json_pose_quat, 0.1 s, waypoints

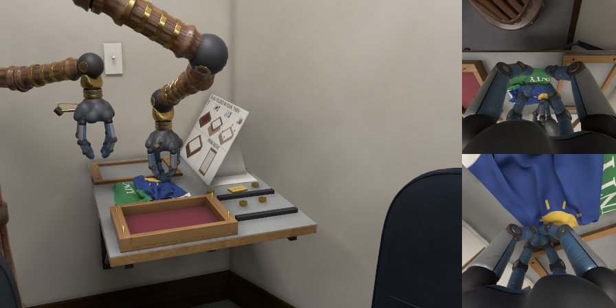R 577 -314 23, 1 0 -100, 55 84 0, 3, tips 0 -11 179, 13 0 180, 0 11 180, -11 2 179. L 411 -146 151, 1 0 -100, 15 99 0, 40, tips 0 30 179, 30 0 179, 0 -30 179, -30 0 179. Base. Camera -886 -980 587, 92 26 -29, 28 -96 1
{"right": {"position": [0.577, -0.314, 0.023], "rotation": [0.003, 0.287, 0.958, 0.000], "gripper": 0.003, "thumb": [0.000, -0.011, 0.179], "index": [0.013, 0.000, 0.180], "middle": [0.000, 0.011, 0.180], "ring": [-0.011, 0.002, 0.179]}, "left": {"position": [0.411, -0.146, 0.151], "rotation": [0.003, 0.074, 0.997, 0.000], "gripper": 0.040, "thumb": [0.000, 0.030, 0.179], "index": [0.030, 0.000, 0.179], "middle": [0.000, -0.030, 0.179], "ring": [-0.030, 0.000, 0.179]}, "base": [0.000, 0.000, 0.000]}

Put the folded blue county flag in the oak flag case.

{"right": {"position": [0.577, -0.314, 0.039], "rotation": [0.003, 0.281, 0.960, -0.002], "gripper": 0.000, "thumb": [0.000, 0.012, 0.164], "index": [-0.021, 0.000, 0.155], "middle": [0.000, -0.023, 0.155], "ring": [0.022, 0.000, 0.155]}, "left": {"gripper": 0.041}}
